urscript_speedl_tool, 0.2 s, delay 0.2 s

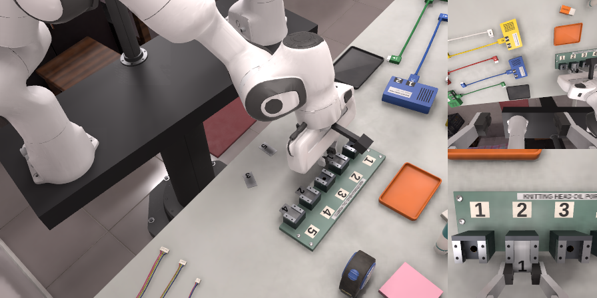R 138 746 575, 19 97 -17, -66 0 -75, 21. L 369 442 714, 0 100 0, -75 0 -66, 80. Camera 1578, -9 77 63, 99 11 0

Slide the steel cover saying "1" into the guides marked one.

speedl(in_tool([-0.050, 0.002, -0.014, 0.00, 0.00, 0.00]), a=5) # right
rq_move(255) # right
speedl(in_tool([0.000, 0.000, 0.000, 0.00, 0.00, 0.00]), a=5) # left
rq_move(0) # left
